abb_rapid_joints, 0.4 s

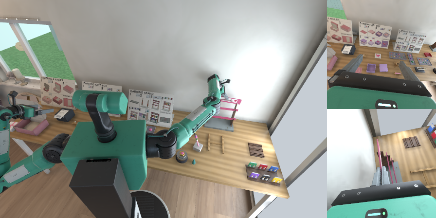R joints 91 50 -101 36 -124 87 94, 661 -788 273, -19 -64 -75, -96 27 0, 3. L joints -18 59 80 138 -77 93 8, 339 452 488, 80 -29 -53, -34 -94 0, 110. Torso joints 677. Base. Camera -412 -236 1096, 76 -1 -65, -3 -100 -2
T_ROB_R: MoveAbsJ [91.4,49.9,-100.5,35.9,-123.6,87.4,94.3], vmax, fine, tool0;
T_ROB_R: g_MoveTo 3.2;
T_ROB_L: MoveAbsJ [-17.9,58.7,79.8,137.9,-76.9,93.0,7.6], vmax, fine, tool0;
T_ROB_L: g_MoveTo 110.0;
Set_torso [676.7];
Set_base [0.0,0.0,0.0];

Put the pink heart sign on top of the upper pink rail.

T_ROB_R: MoveAbsJ [91.7,50.0,-100.4,36.1,-123.6,87.6,94.2], vmax, fine, tool0;
T_ROB_R: g_MoveTo 0.0;
T_ROB_L: MoveAbsJ [-17.9,58.5,79.9,138.0,-76.9,93.1,7.5], vmax, fine, tool0;
Set_torso [677.5];
Set_base [0.0,0.1,0.0];
